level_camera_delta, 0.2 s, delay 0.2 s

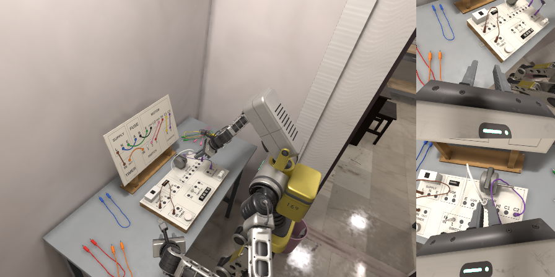R 54 963 1014, -62 78 8, 10 -2 99, 11. L -46 941 520, -14 66 74, 98 0 18, 36. Base. Camera 1960, 8 63 77, 99 -12 0

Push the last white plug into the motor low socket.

R481529472502523524489 L500500500
